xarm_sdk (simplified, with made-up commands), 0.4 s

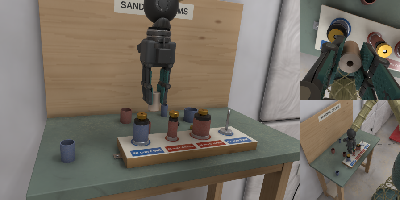R 610 -169 1030, 0 1 -100, -40 -91 -1, 27. Camera 198 245 1180, 69 -67 -27, -68 -73 5
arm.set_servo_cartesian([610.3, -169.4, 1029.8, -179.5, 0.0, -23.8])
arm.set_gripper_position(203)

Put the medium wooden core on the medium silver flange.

arm.set_servo_cartesian([578.3, -268.0, 1028.6, -180.0, 0.0, -23.8])
arm.set_gripper_position(129)
